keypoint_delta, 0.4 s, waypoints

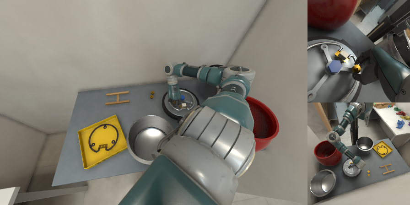R 137 625 422, 0 100 0, 22 0 -98, 19, tips 15 29 124, 24 63 125, 6 62 124, -10 43 56, -22 42 51. Base. Head -48 56. Camera 733, 0 83 56, 100 0 0

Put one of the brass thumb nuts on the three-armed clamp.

R501505498518500484484499517t502521493i498488496m499494497r500500500l500500500 B500500500 E500500
